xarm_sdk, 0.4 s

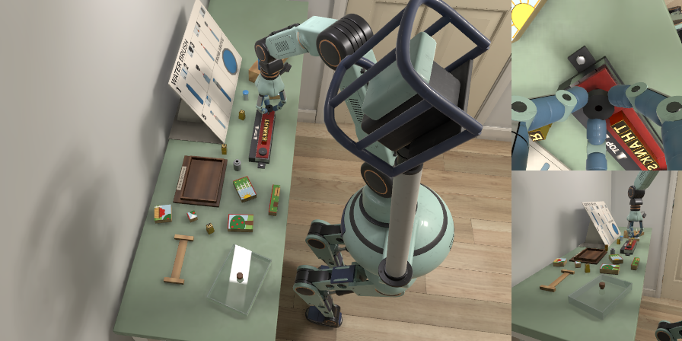R 374 -249 63, 0 0 -100, -59 81 0, 22, tips 0 -17 146, 17 10 146, -17 10 146. Base. Camera 90 792 1243, 17 -54 -82, -95 -30 0
arm.set_servo_cartesian([374.0, -249.1, 63.3, 179.9, 0.0, -143.7])
arm.set_gripper_position(129)
arm.move_thumb(0.0, -17.1, 145.9)
arm.move_index(16.9, 10.0, 146.2)
arm.move_middle(-17.1, 9.5, 146.0)
base.move(0.0, 0.0, 0.0)

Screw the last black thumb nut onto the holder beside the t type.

arm.set_servo_cartesian([374.5, -249.0, 60.6, 180.0, -0.1, -143.9])
arm.set_gripper_position(42)
arm.move_thumb(0.0, -10.1, 142.9)
arm.move_index(6.1, 3.7, 141.2)
arm.move_middle(-7.7, 4.8, 141.8)
